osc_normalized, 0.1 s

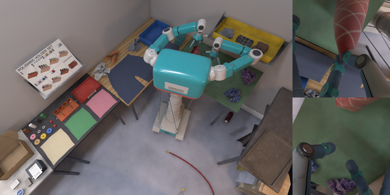R 339 -221 1097, 0 -1 -100, 88 -47 0, 25, tips 0 -20 123, 91 0 113, 0 19 123, -90 0 113. L 401 -47 1190, 0 1 -100, -57 -82 -1, 0, tips 0 7 125, 75 0 122, 0 -1 126, -81 0 120. Base. Camera -792 -85 2350, 40 22 -89, 35 -93 -8

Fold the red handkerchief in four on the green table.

[0.000, 0.000, 0.000, 0.000, 0.000, 0.000, 0.52, 0.000, 0.000, 0.000, 0.000, 0.000, 0.000, 0.000, 0.000, 0.000, -0.006, 0.000, -0.004, 0.000, 0.000, 0.000, 0.000, 0.000, 0.000, 1.00, 0.000, 0.000, 0.000, 0.000, 0.000, 0.000, 0.000, 0.000, 0.000, 0.000, 0.000, 0.000, 0.000, 0.000, 0.000]
